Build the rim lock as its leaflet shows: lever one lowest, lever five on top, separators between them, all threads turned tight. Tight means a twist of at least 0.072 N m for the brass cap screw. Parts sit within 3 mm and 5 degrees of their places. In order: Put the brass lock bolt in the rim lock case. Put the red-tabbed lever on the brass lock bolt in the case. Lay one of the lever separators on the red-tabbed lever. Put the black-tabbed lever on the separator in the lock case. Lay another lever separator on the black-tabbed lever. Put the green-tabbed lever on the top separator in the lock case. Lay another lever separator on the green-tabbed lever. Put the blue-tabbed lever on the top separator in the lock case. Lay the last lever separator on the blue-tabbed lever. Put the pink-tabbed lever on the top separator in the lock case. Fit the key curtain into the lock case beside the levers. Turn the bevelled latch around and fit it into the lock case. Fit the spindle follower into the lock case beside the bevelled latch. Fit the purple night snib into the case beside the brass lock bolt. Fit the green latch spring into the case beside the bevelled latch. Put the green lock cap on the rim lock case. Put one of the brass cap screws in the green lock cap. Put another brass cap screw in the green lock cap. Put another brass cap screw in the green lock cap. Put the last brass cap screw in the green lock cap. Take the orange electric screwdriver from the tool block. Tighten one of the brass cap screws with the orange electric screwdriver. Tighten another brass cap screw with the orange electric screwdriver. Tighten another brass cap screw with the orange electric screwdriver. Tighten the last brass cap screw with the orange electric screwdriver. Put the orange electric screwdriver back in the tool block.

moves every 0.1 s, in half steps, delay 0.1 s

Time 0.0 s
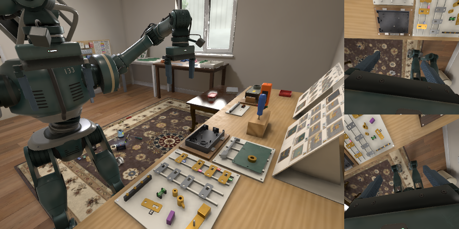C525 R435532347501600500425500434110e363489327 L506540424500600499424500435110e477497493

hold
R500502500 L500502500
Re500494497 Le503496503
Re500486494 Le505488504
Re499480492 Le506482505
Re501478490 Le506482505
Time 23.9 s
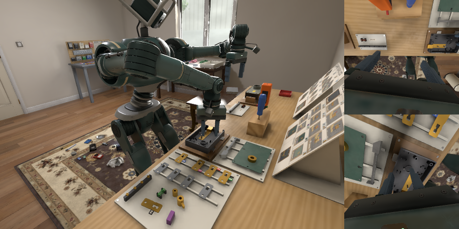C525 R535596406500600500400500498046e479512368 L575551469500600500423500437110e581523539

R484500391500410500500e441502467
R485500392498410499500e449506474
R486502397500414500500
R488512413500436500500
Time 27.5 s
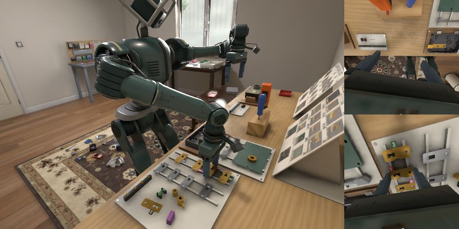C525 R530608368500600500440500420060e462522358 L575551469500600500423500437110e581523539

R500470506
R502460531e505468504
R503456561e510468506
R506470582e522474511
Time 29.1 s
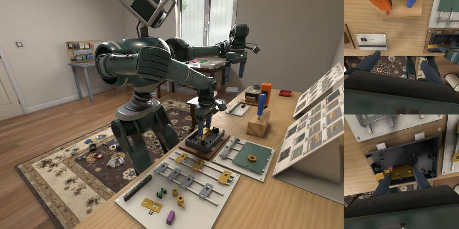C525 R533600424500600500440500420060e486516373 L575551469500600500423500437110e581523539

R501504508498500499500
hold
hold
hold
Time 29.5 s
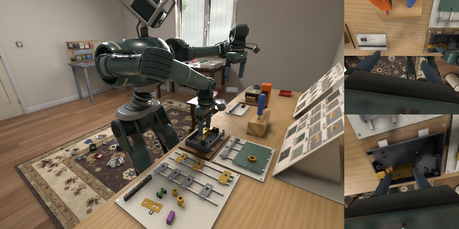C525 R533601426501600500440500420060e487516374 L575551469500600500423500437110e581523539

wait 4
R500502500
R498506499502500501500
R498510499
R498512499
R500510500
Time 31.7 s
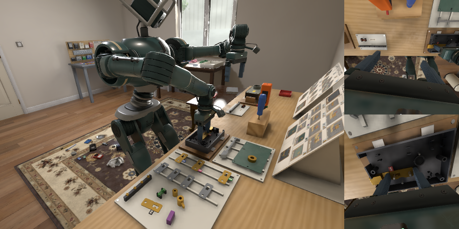C525 R533608426500600501440501420060e488519375 L575551469500600500423500437110e581523539

hold
hold
R500494500
R500484500
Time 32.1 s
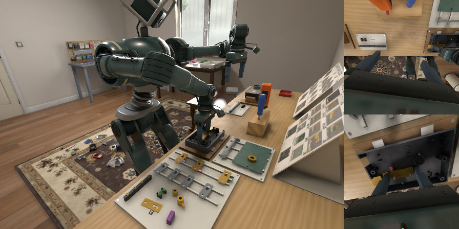C525 R533608426500600501439501421066e488519375 L575551469500600500423500437110e581523539

R500472500
R500464500
R490460484
R473460455
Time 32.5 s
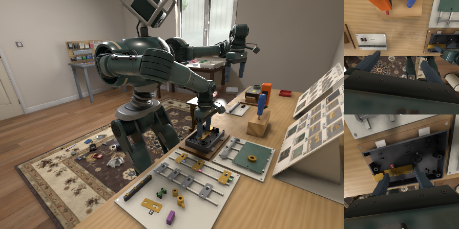C525 R533603426500600501439501421066e487517374 L575551469500600500423500437110e581523539

R458468429
R452484418
R449496416
R449500416e418492460
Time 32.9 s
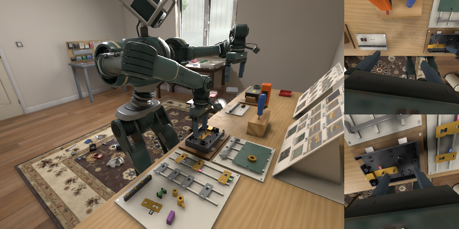C525 R525596413501600501439501421066e475512365 L575551469500600500423500437110e581523539

R449500416
R450500414499498502500
R449502416
R450500414
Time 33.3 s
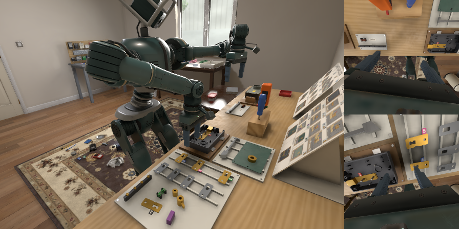C525 R515596395500600500440501420066e456512357 L575551469500600500423500437110e581523539

R450500417
R450502417e417500492
R454508422
R463516436
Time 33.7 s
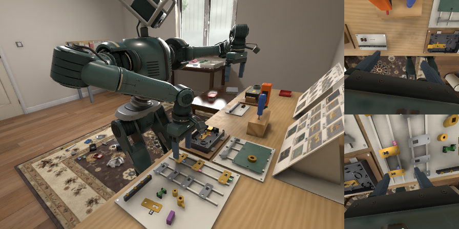C525 R504597377500600500440500420066e438513354 L575551469500600500423500437110e581523539

R473522452
R482520469500500500500
R490514481e487516499
R495508490e490514499
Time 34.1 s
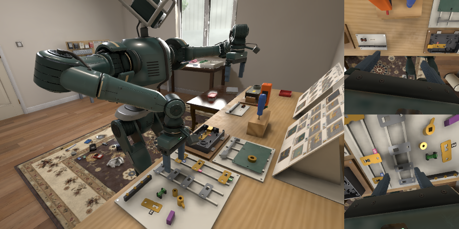C525 R498600366500600500440500420066e430515354 L575551469500600500423500437110e581523539

Re493512499
hold
hold
hold
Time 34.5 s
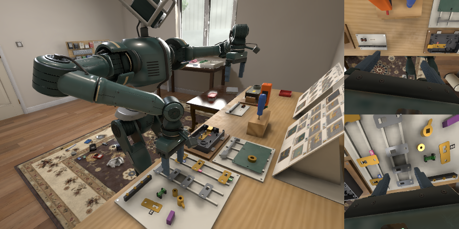C525 R497601365500600500440500420066e428518354 L575551469500600500423500437110e581523539

hold
R500500500
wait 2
R500514500
R499528502500502500500
R499534502
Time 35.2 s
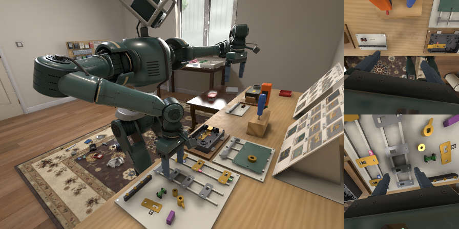C525 R497603365500600500440500420066e428518354 L575551469500600500423500437110e581523539

R499530502
R500522500
R500512500
R500504500
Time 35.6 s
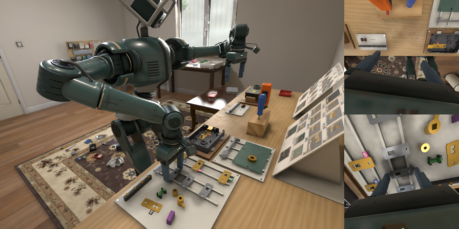C525 R497609365500600500439500420066e430520353 L575551469500600500423500437110e581523539

hold
R500500500500500500460
R500500500500500500460
R500500500500500500460
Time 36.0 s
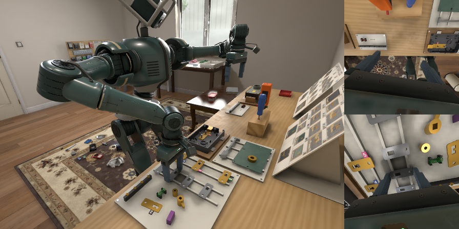C525 R497609365500600500439500421059e430521353 L575551469500600500423500437110e581523539

R500500500500500500490
R500500500500500500490
R500500500500500500490
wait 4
R500492500
R500482500
R500474500
R503470505
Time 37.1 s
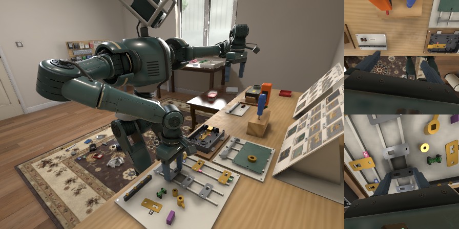C525 R497607365500600500439500421059e430520353 L575551469500600500423500437110e581523539

R518462529
R534456556
R543470575e562478501
R548488582
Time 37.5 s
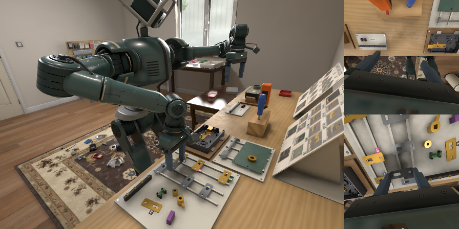C525 R500600371500600500439500421059e432517353 L575551469500600500423500437110e581523539

R550498583
R551500584
R551500584
R551500584
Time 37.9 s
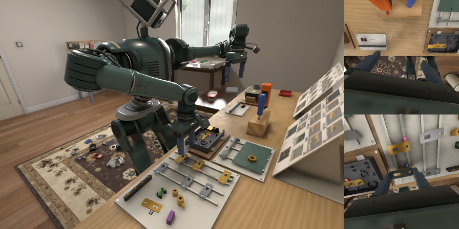C525 R511598389500600500439500421059e449515355 L575551469500600500423500437110e581523539

R550500583e586498530
R550500583e588498537
R551500584e585504540
R550502583e581506544
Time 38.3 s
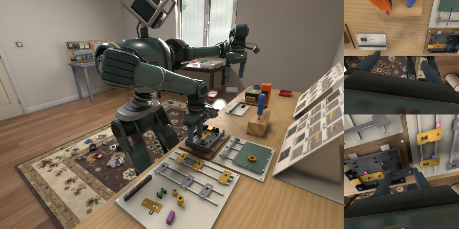C525 R521598406500600500439500421059e468515361 L575551469500600500423500437110e581523539

R543508572
R535512560
R525512541
R516512527
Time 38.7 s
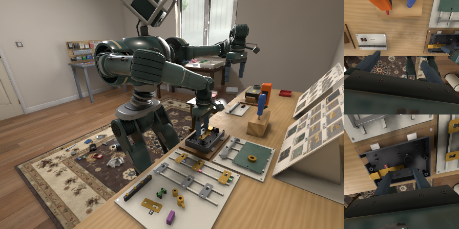C525 R531599422500600500439500421059e483517370 L575551469500600500423500437110e581522540

R509508514
R505504507
hold
hold
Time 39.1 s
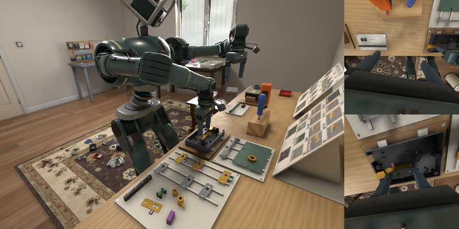C525 R533601426500600500439500421059e487519373 L575551469500600500423500437110e581522540

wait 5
R500502500
R500508500
R500512500
R500512500
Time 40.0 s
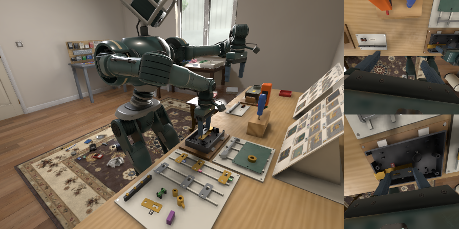C525 R533602426500600501439500421059e487519373 L575551469500600500423500437110e581522540

R498512499
R498512499
R500512500
R500512500
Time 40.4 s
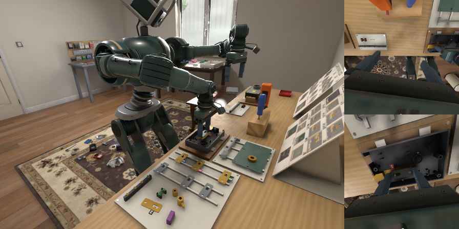C525 R533605426500600501439500421059e487521373 L575551469500600500423500437110e581522540

R500512500
R500512500
R500508500
hold
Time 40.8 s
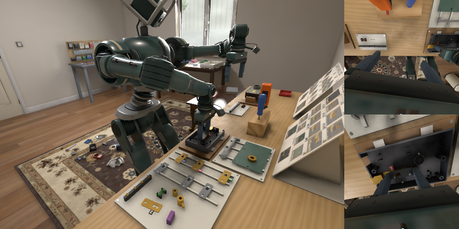C525 R533607426500600501439500421059e487523373 L575551469500600500423500437110e581522540

hold
R500502500500500500510
R500502500500500500506
hold
hold
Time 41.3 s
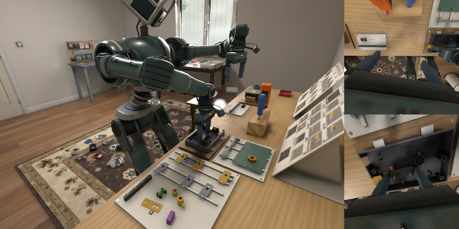C525 R533608426500600500439500421066e487523373 L575551469500600500423500437110e581522540

R500494500
R500484500
R500474500
R500466500
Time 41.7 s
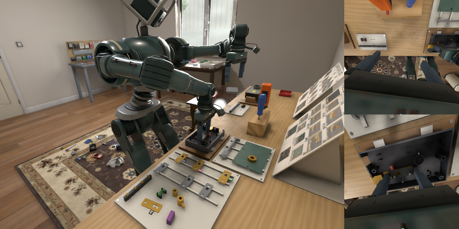C525 R533606426500600500439500421065e487522373 L575551469500600500423500437110e581522540

R490462481500504500500
R469460447500514500500
R452468418502526501500
R444484406500538500500
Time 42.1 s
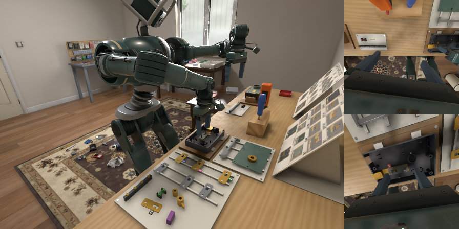C525 R530599421500600500436501423065e482517369 L575551469500600500423500437110e581522540

R442498405499546502504e409488452
R442500405499548502500e404490458
R444500403500548500500e404496467
R444500403500548500500
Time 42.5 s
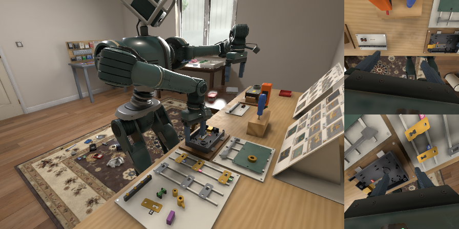C525 R518596401500600500415500447069e462515358 L575551469500600500423500437110e581522540

R442500402499550502500
R444502403499548502500
R444500403499548502500
R444500403500548500500
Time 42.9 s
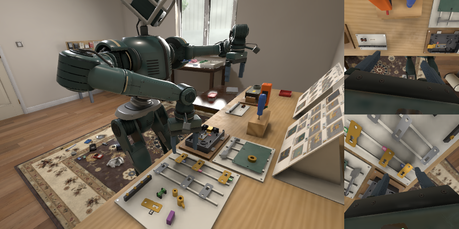C525 R506597380500600500402500480069e440515354 L575551469500600500423500437110e581522540

R444500403500548500500
R444500403499548502500
R442500402499548502500e438504510
R442500402500548500500e444500512
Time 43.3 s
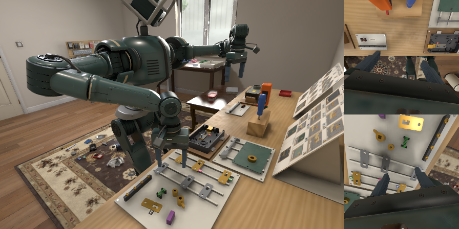C525 R494597360500600500401500515069e423518354 L575551469500600500423500437110e581522540

R450506414500540500500
R461516432499526502500
R472522449499512502500
R481522467
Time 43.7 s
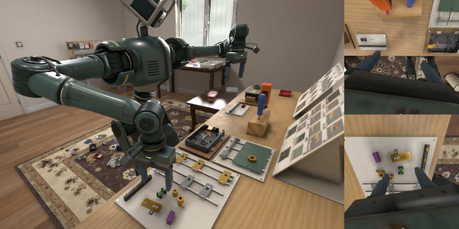C525 R483598342500600500409500542069e414519356 L575551469500600500423500437110e581522540

R490514481
R495508490
hold
hold
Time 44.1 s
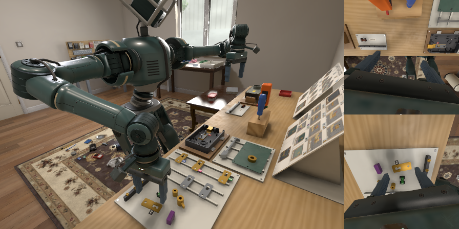C525 R480601337500600500410500543069e413520356 L575551469500600500423500437110e581522540

hold
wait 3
R500518500500502500500
R499536502
R499544502
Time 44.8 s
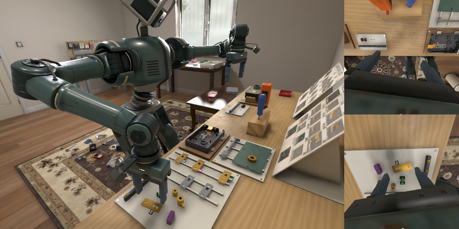C525 R480603337500600500410500544069e413520356 L575551469500600500423500437110e581522540

R500538500
R500526500
R500512500
hold
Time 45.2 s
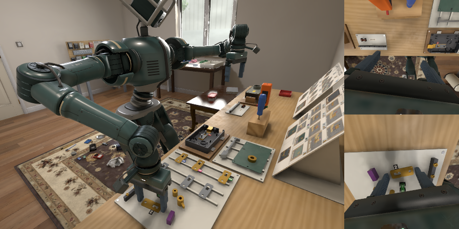C525 R480610337500600500410500544069e416522356 L575551469500600500423500437110e581522540

hold
R500502500
R500504500
R500506500500500500460
R500506500500500500460
R500506500500500500460
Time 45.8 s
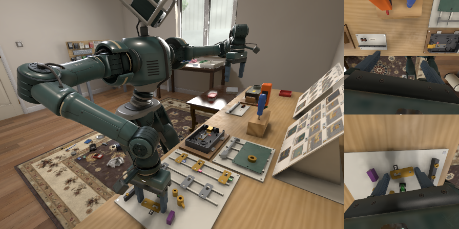C525 R480611337500600500410500544064e416522356 L575551469500600500423500437110e581522540

R500506500502500501460
R500506500502500501490
R500506500500500500490
R500506500500500500490
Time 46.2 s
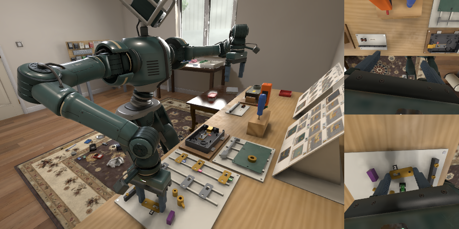C525 R480611337500600500410500544060e416522356 L575551469500600500423500437110e581522540

hold
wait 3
R500492500
R498480499
R500466500
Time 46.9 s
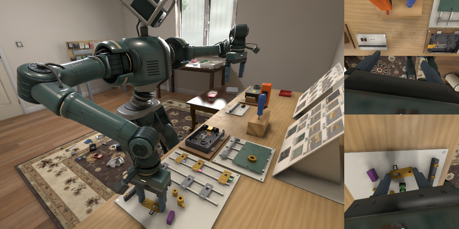C525 R480611337500600500410500544060e416522356 L575551469500600500423500437110e581522540

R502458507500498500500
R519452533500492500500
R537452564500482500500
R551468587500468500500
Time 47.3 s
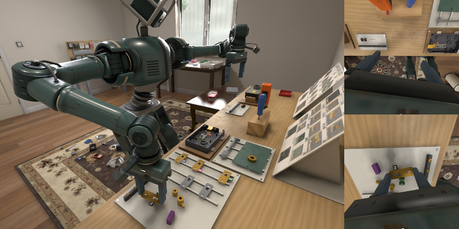C525 R482602339500600500409500542060e413521356 L575551469500600500423500437110e581522540

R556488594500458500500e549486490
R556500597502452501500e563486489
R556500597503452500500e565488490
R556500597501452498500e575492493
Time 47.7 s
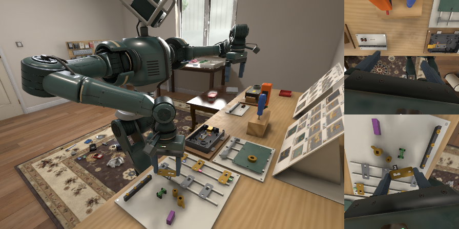C525 R493598359500600499401500515061e423518354 L575551469500600500423500437110e581522539

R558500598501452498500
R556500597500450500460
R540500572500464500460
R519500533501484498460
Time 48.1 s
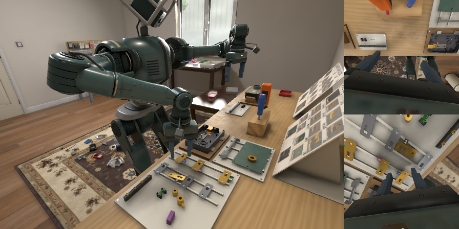C525 R505598379500600500402500480050e440516354 L575551469500600500423500437110e581522540

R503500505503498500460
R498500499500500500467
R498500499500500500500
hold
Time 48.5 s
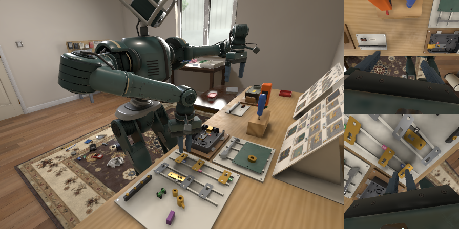C525 R508598383500600500404500473014e444516354 L575551469500600500423500437110e581522540

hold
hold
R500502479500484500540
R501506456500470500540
